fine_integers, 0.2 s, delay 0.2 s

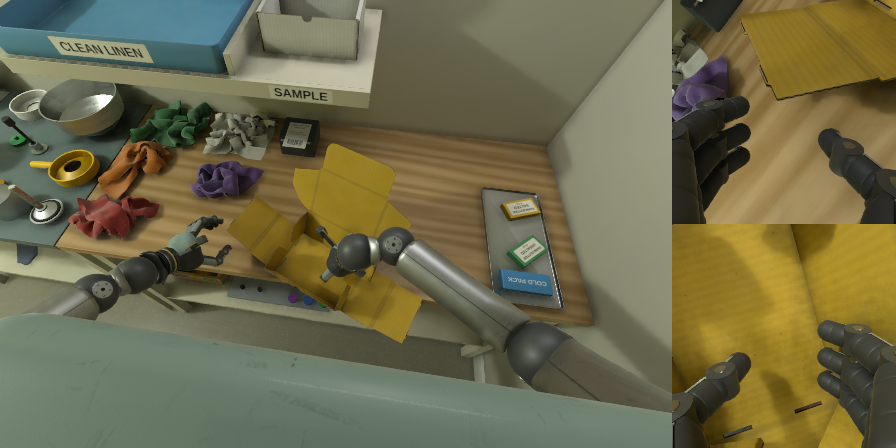R 459 57 43, 29 20 -94, 81 -57 13, 53, tips 0 -36 145, 23 34 147, 0 34 147, -23 35 146. L 472 383 75, 76 -31 -58, -64 -55 -54, 54, tips 0 37 145, 23 -35 147, 0 -34 147, -23 -35 146. Base. Head 8 59. Camera 121 12 813, 51 7 -86, 15 -99 0
45853,5732,4307,-26891,-14446,-5547,5266,0,-3588,14489,2303,3449,14668,0,3448,14660,-2303,3461,14650,47221,38302,7506,-22609,14054,-13625,5364,0,3689,14491,2303,-3511,14680,0,-3445,14660,-2303,-3503,14647,0,0,0,1469,10277

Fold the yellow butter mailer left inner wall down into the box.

45822,5699,1845,-26846,-14433,-5614,5387,0,-3654,14498,2303,3506,14674,0,3507,14666,-2303,3518,14656,47161,38324,7540,-22605,14053,-13630,5397,0,3733,14466,2303,-3464,14678,0,-3474,14664,-2303,-3511,14640,3,-1,-2,1466,10276
